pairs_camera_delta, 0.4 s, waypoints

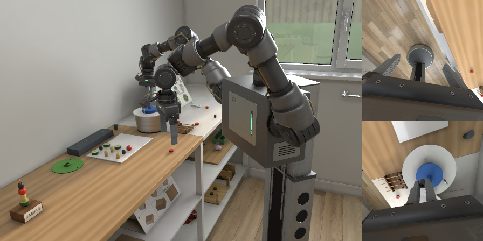R -183 -139 1948, 5 94 35, -89 -12 44, 14. L -43 50 1155, 4 94 34, -34 -31 89, 110. Base. Camera 743, -4 -94 -34

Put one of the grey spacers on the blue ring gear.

R: position x=-36 y=+38 z=-19 rotation rx=-0.1 ry=-1.1 rz=-0.2 grip=-14 | L: position x=+0 y=+0 z=+0 | base forward=+0 left=+0 turn_left=+0.0
